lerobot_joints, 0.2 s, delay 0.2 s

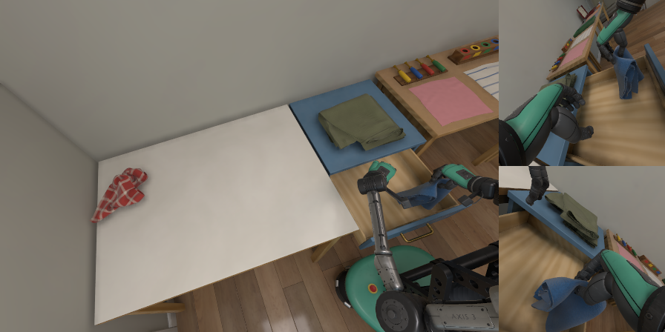R joints 20 40 -73 115 -20 -70 83, 361 -71 842, 21 0 -98, 98 1 21, 4, tips 12 29 124, 21 48 125, 5 49 126, -13 49 122, -28 49 109. L joints 4 37 -20 103 71 -55 -50, 417 141 884, 10 -18 -98, -46 86 -21, 47, tips 15 -16 125, 21 -77 125, 4 -78 125, -13 -78 122, -28 -80 109. Torso joints 383. Base. Camera 158 659 1714, 51 -8 -86, -30 -95 -9
{"right_j1.pos": 19.8, "right_j2.pos": 40.0, "right_j3.pos": -73.4, "right_j4.pos": 115.2, "right_j5.pos": -20.1, "right_j6.pos": -70.3, "right_j7.pos": 83.3, "right_grip.pos": 4, "right_thumb_x.pos": 11.9, "right_thumb_y.pos": 29.2, "right_thumb_z.pos": 124.0, "right_index_x.pos": 21.5, "right_index_y.pos": 47.7, "right_index_z.pos": 124.8, "right_middle_x.pos": 4.9, "right_middle_y.pos": 49.1, "right_middle_z.pos": 126.2, "right_ring_x.pos": -13.2, "right_ring_y.pos": 48.6, "right_ring_z.pos": 122.2, "right_little_x.pos": -27.7, "right_little_y.pos": 49.4, "right_little_z.pos": 109.3, "left_j1.pos": 3.8, "left_j2.pos": 37.0, "left_j3.pos": -19.9, "left_j4.pos": 102.8, "left_j5.pos": 70.8, "left_j6.pos": -54.7, "left_j7.pos": -49.7, "left_grip.pos": 49, "left_thumb_x.pos": 15.0, "left_thumb_y.pos": -15.7, "left_thumb_z.pos": 124.7, "left_index_x.pos": 21.0, "left_index_y.pos": -77.5, "left_index_z.pos": 125.4, "left_middle_x.pos": 3.9, "left_middle_y.pos": -78.0, "left_middle_z.pos": 125.4, "left_ring_x.pos": -12.9, "left_ring_y.pos": -78.2, "left_ring_z.pos": 121.9, "left_little_x.pos": -27.9, "left_little_y.pos": -80.3, "left_little_z.pos": 109.3, "t1.pos": 382.6, "forward.pos": 0.0, "left.pos": 0.0, "turn_left.pos": 0.0}

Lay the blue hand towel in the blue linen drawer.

{"right_j1.pos": 20.2, "right_j2.pos": 36.4, "right_j3.pos": -73.2, "right_j4.pos": 105.2, "right_j5.pos": -24.1, "right_j6.pos": -63.8, "right_j7.pos": 86.3, "right_grip.pos": 0, "right_thumb_x.pos": 19.9, "right_thumb_y.pos": 71.5, "right_thumb_z.pos": 103.9, "right_index_x.pos": 17.8, "right_index_y.pos": 25.9, "right_index_z.pos": 112.9, "right_middle_x.pos": 5.0, "right_middle_y.pos": 34.9, "right_middle_z.pos": 117.9, "right_ring_x.pos": -12.5, "right_ring_y.pos": 47.2, "right_ring_z.pos": 122.0, "right_little_x.pos": -27.8, "right_little_y.pos": 49.5, "right_little_z.pos": 109.2, "left_j1.pos": 3.8, "left_j2.pos": 37.0, "left_j3.pos": -19.9, "left_j4.pos": 102.8, "left_j5.pos": 70.8, "left_j6.pos": -54.7, "left_j7.pos": -49.8, "left_grip.pos": 49, "left_thumb_x.pos": 14.9, "left_thumb_y.pos": -15.7, "left_thumb_z.pos": 124.7, "left_index_x.pos": 21.0, "left_index_y.pos": -77.3, "left_index_z.pos": 125.4, "left_middle_x.pos": 4.0, "left_middle_y.pos": -78.4, "left_middle_z.pos": 125.6, "left_ring_x.pos": -12.5, "left_ring_y.pos": -77.4, "left_ring_z.pos": 122.0, "left_little_x.pos": -27.8, "left_little_y.pos": -79.9, "left_little_z.pos": 109.5, "t1.pos": 382.6, "forward.pos": 0.0, "left.pos": -0.1, "turn_left.pos": 0.0}
